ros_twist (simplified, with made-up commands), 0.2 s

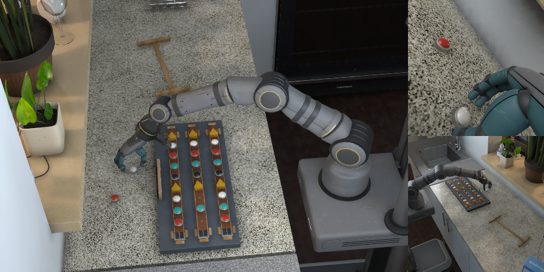R 668 -107 24, 0 0 -100, 98 19 0, 39, tips 13 14 104, 20 65 105, 6 66 105. Base. Camera 512 1194 1481, -3 -69 -72, -100 7 -3

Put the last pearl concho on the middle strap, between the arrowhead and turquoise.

twist: {linear: {x: 0.000, y: -0.003, z: -0.034}, angular: {x: 0.00, y: 0.00, z: 0.00}}
gripper: {position: 0.030}
thumb: {thumb_x: 0.000, thumb_y: 0.016, thumb_z: 0.000}
index: {index_x: 0.000, index_y: -0.026, index_z: 0.000}
middle: {middle_x: 0.000, middle_y: -0.032, middle_z: 0.000}
cmd_vel: {linear: {x: 0.000, y: 0.000}, angular: {z: 0.00}}
